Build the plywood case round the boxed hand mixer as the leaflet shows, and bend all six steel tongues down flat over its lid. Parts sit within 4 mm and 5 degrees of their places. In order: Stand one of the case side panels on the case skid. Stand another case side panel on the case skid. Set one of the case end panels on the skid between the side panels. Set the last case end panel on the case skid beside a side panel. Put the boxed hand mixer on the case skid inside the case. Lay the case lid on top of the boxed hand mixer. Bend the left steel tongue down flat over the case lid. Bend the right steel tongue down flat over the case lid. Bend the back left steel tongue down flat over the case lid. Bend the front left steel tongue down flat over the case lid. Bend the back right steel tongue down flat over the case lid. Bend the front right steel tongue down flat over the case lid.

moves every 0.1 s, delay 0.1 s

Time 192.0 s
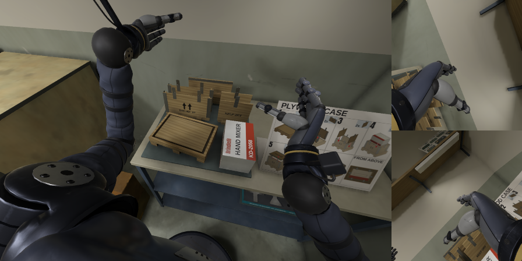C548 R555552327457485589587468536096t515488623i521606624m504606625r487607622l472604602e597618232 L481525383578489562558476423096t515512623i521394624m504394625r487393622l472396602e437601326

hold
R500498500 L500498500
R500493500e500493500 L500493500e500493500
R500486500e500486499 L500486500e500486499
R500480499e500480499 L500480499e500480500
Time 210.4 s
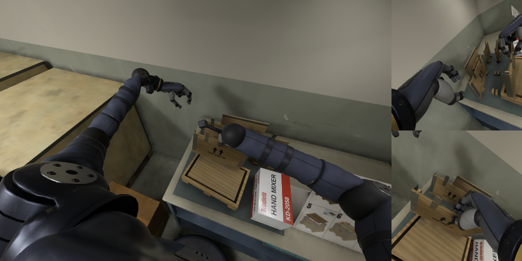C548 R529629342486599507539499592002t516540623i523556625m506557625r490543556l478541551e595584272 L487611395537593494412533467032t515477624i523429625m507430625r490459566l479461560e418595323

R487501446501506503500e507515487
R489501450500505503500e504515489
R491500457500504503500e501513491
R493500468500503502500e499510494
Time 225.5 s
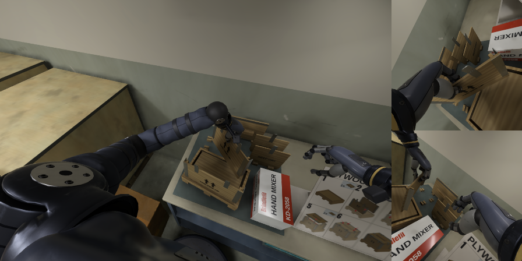C548 R601611313478593531488466593032t515523625i524570625m507570625r490540566l479539559e636557201 L540628351492599507407495463002t515461624i523445626m506444625r490457556l478458551e448605326

L499499499498519501500
L499499499498519500500
L500499498499519500500
L500499498499519500500
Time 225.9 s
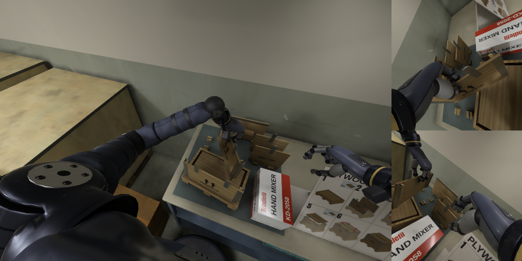C548 R601611313478593531488466593032t515523625i524570625m507570625r490540566l479539559e636557201 L540628351493600507401494491002t515461624i523445626m506444625r490457556l478458551e447602328

L500499498499518500500
R500500500 L500499498499518500500
L500499498499519501500
L499499499499519501500
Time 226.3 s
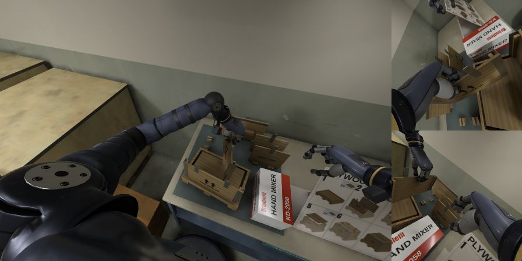C548 R601611313478593531488466593032t515523625i524570625m507570625r490540566l479539559e636557201 L540628350495600507402493519002t515461624i523445626m506444625r490457556l478458551e448600330

L500499499498519500500
L500499498498519500500
L500499498499519501500
L499499499499518501500
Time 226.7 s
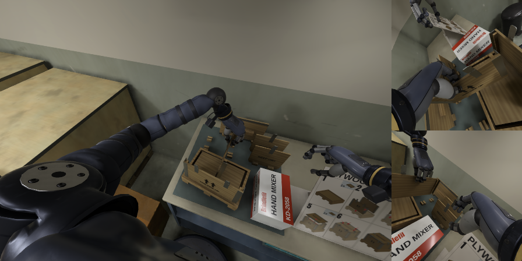C548 R601611313478593531488466593032t515523625i524570625m507570625r490540566l479539559e636557201 L540628350496600506412493546002t515461624i523445626m506444625r490457556l478458551e452597332

L499499498499518501500
L500499498499519500500
L500499498499519500500
L500499499499519501500
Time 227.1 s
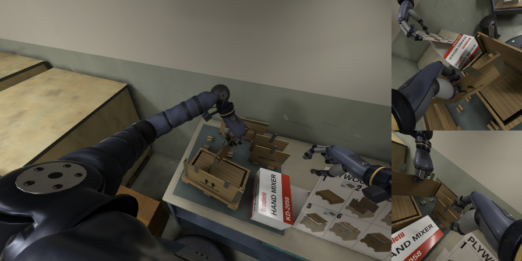C548 R601611313478593531488466593032t515523625i524570625m507570625r490540566l479539559e636557201 L540628349498600506428494569002t515461624i523445626m506444625r490457556l478458551e457595333

L499499499499518501500
L500499498499518501500
L500499498499519501500
L500499499499519501500
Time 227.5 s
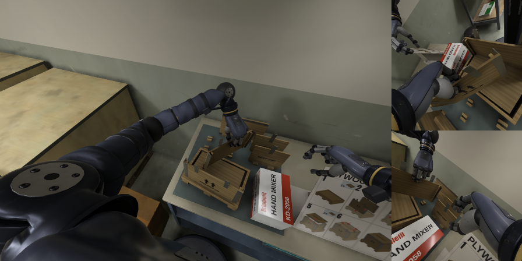C548 R601611313478593531488466593032t515523625i524570625m507570625r490540566l479539559e636557201 L540628348498600505450495587002t515461624i523445626m506444625r490457556l478458551e464592335

L499499499499519501500
L500499498499519500500
L500499498499518500500e513488504
L500499498499518501500e512482506
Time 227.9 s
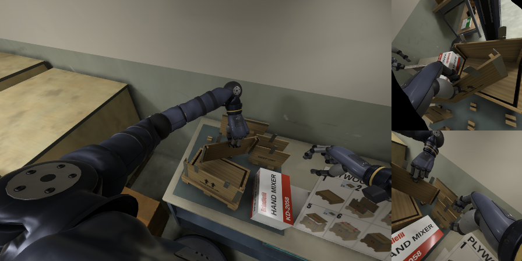C548 R601611313478593531488466593032t515523625i524570625m507570625r490540566l479539559e636557201 L540628348499600504477496597002t515461624i523445626m506444625r490457556l478458551e470588336

L500499499499519501500e512478507
L500499499499519501500e512477506
L500498498499519501500e512479504
L500498498499519500500e513483502
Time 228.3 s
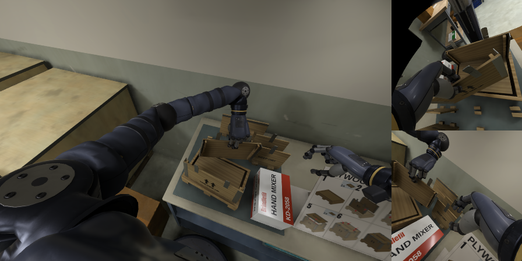C548 R601611313478593531488466593032t515523625i524570625m507570625r490540566l479539559e636557201 L540628347498600503505497600002t515461624i523445626m506444625r490457556l478458551e476579338

L500499498499518500500e514485501
L500499499499518501500e514483500
L499499499499518501500e516482501
L500499499499517501500e513484499
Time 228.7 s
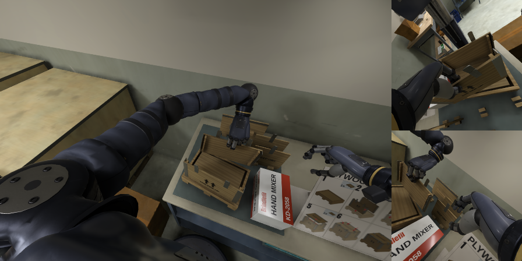C548 R601611313478593531488466593032t515523625i524570625m507570625r490540566l479539559e636557201 L540628347499600501532499595002t515461624i523445626m506444625r490457556l478458551e482572339

L500499499499515500500e511487499
L500499499499511500500
L499499499500507500500e505493500
hold
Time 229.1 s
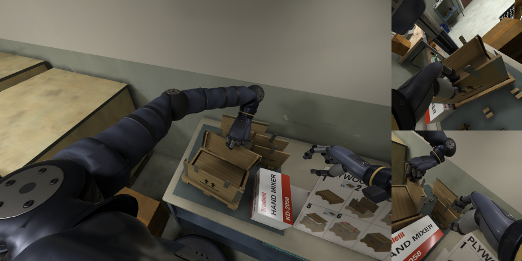C548 R601611313478593531488466593032t515523625i524570625m507570625r490540566l479539559e636557201 L540628346498600501548500588002t515461624i523445626m506444625r490457556l478458551e485568338

hold
hold
L499500499500499501500
L497501498501498501500
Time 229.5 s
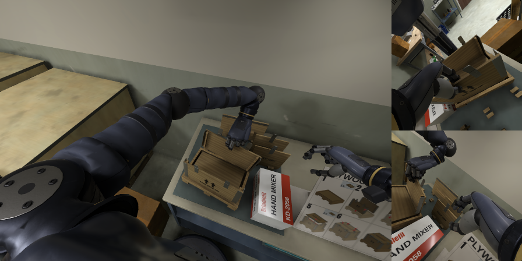C548 R601611313478593531488466593032t515523625i524570625m507570625r490540566l479539559e636557201 L540628346498600501548500588002t515461624i523445626m506444625r490457556l478458551e486568338

L496503498501498501500
L495503499501498501500
L494503501
L493503504
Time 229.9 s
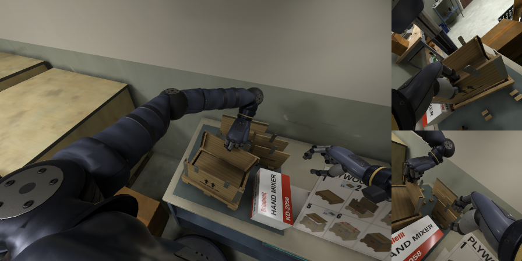C548 R601611313478593531488466593032t515523625i524570625m507570625r490540566l479539559e636557201 L538630346497600502546500589002t515461624i523445626m506444625r490457556l478458551e483568339

L492502506
L491500506
L491500506
L491500507
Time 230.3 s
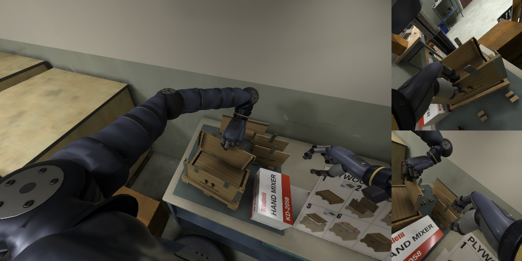C548 R601611313478593531488466593032t515523625i524570625m507570625r490540566l479539559e636557201 L534631349497600502546500589002t515461624i523445626m506444625r490457556l478458551e480569340

L491500507
L491500507
L491501506
L492501505
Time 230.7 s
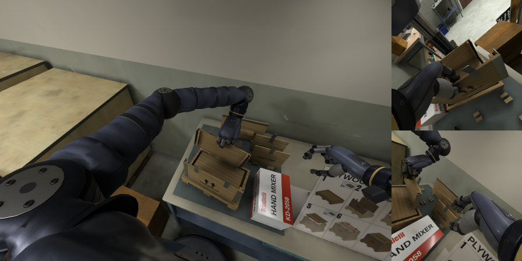C548 R601611313478593531488466593032t515523625i524570625m507570625r490540566l479539559e636557201 L531631352497600502546500589002t515461624i523445626m506444625r490457556l478458551e478569341

L494501502
hold
L499500499
hold
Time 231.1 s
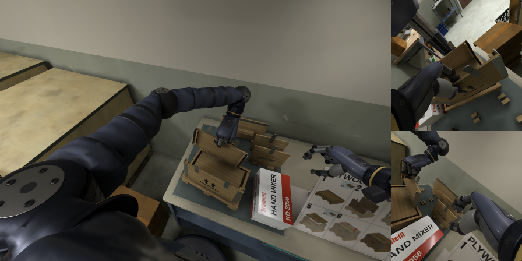C548 R601611313478593531488466593032t515523625i524570625m507570625r490540566l479539559e636557201 L529632352497600502546500589002t515461624i523445626m506444625r490457556l478458551e476569341

Lt501490497m500506497
hold
L500499500
L502500500499500500500
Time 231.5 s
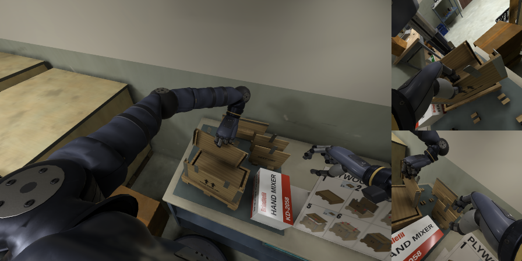C548 R601611313478593531488466593032t515523625i524570625m507570625r490540566l479539559e636557201 L529632352497600502546500589002t515462624i523445626m507445625r490457556l478458551e476569341

L505501499
L507502497498500500500
L509503496498500500500
L511503495498500500500
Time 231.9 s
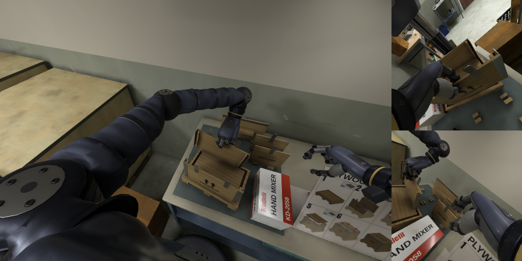C548 R601611313478593531488466593032t515523625i524570625m507570625r490540566l479539559e636557201 L532633351497600499546502589002t515462625i523445626m507445625r490457556l478458551e480571340

L513501495e515499495
L513501495499500500500e515498495
L513501494499500499500
L510502496498500499500
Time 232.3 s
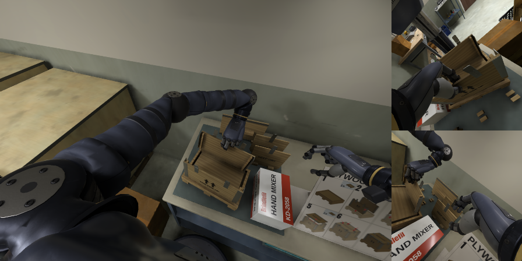C548 R601611313478593531488466593032t515523625i524570625m507570625r490540566l479539559e636557201 L537634349497600497546504589002t515462625i523445626m507445625r490457556l478458551e486570337

L506503498498500498500
L500505500498500497500
L496506502498500496500
L494507503498500496500
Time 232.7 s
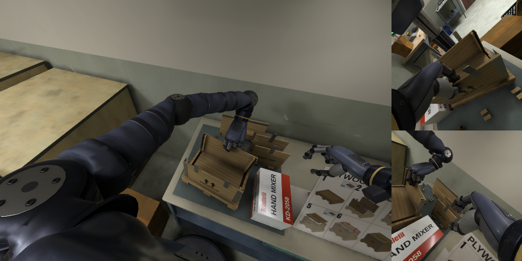C548 R601611313478593531488466593032t515523625i524570625m507570625r490540566l479539559e636557201 L538636349501600494546505589002t515462625i523445626m507445625r490457556l478458551e487572337

L494507503498500496500
L496506502
L499504500499500499500
hold
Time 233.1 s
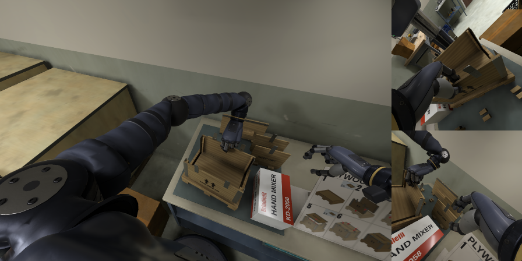C548 R601611313478593531488466593032t515523625i524570625m507570625r490540566l479539559e636557201 L537639350505600492546505589002t515462624i523445625m507445625r490457556l478458551e485574337

hold
L500502500
hold
L500503500t501492497i499504498m499504498
Lt500497499i500501499m500501499
Lt500501500i500499500m500499500
Lt500502500i500498500m500498500
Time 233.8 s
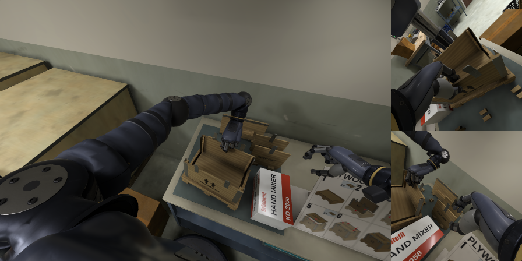C548 R601611313478593531488466593032t515523625i524570625m507570625r490540566l479539559e636557201 L537639350505600492546505589003t515462624i523445625m507444624r490457556l478458551e485574337

Lt500503500i500497500m500497500
Lt500504500i500496500m500496500
Lt500504500i500495500m500496500r500502504l500501504
Li500497500m500498501r500501504l500501503
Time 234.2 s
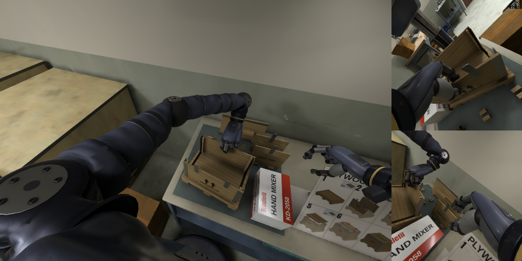C548 R601611313478593531488466593032t515523625i524570625m507570625r490540566l479539559e636557201 L537640350505600492546505589010t514466625i523441625m507440624r490457556l478458551e485574337

Lr500502507l501502506
Ll500501503
Lr500500504l500500503
Lr500500502l500500502
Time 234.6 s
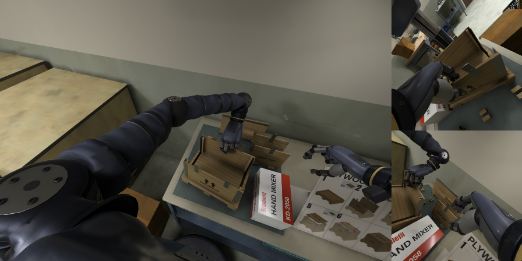C548 R601611313478593531488466593032t515523625i524570625m507570625r490540566l479539559e636557201 L537640350505600492546505589014t515468624i523439625m507439625r490460563l478460557e485574337

Lr500500502
Lt500504500i500496500m500496500
R499502504499501501500 L500497500t500509500i500491500m500491500r500500502l501500501
R499505510498503502500 L500493500r500500501
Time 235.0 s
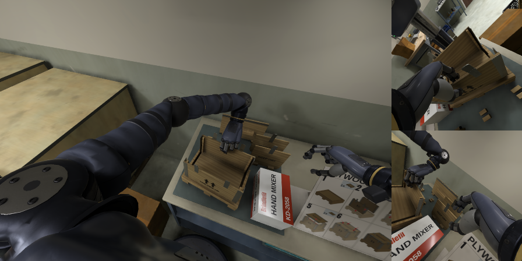C548 R601611313478593531489466593032t515523625i524570625m507570625r490540566l479539559e636557202 L537640350505600492546505589018t514470624i523437625m507437625r490460565l478460558e485574337

R499509518495506504500 L499485500
R498513526493508506500 L499477501500498500500
R497517533492510507500 L498470503499495500500
R498519537491512508500 L496467504498492500500e488484508
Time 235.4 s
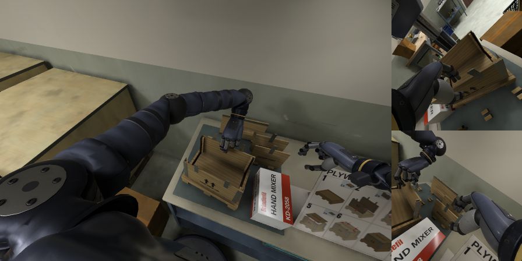C548 R600616322473593525500474597032t515523625i524570625m507570625r490540566l479539559e636561214 L537632350505600492544505590031t514476624i523430625m507430625r490460566l479460559e482570339

R498519538491513509500 L494468506497488500500
R497520537491513509500e490509544 L493469507496484500500
R498521535491513508500 L492471508496483500500
R498522533491511506500 L491473509496482500500
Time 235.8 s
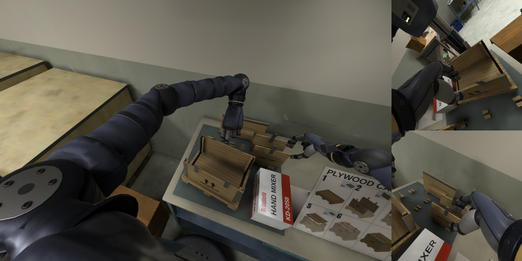C548 R599624338465592518520489597032t515523625i524570625m507570625r490540566l479539559e632565233 L535618352507599489526509596032t514477624i523430625m507430625r490460566l479460559e474565342

R499524525493509505500 L489478511496482500500
R499524517496506504500 L487483514496482500500
R500519509 L483490517496482500500
R500513503500501500500 L481495519496482500500e477497503
